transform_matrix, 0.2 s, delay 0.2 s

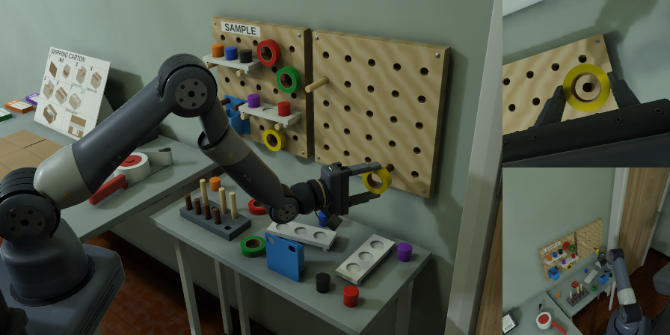R 384 -629 197, 47 -88 1, 0 -1 -100, 63. Camera -618 -588 793, 85 20 -48, 19 -98 -8
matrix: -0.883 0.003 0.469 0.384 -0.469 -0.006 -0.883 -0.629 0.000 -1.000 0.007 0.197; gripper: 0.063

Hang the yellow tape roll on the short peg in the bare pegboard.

matrix: -0.883 0.003 0.470 0.390 -0.470 -0.007 -0.883 -0.632 0.000 -1.000 0.007 0.197; gripper: 0.053
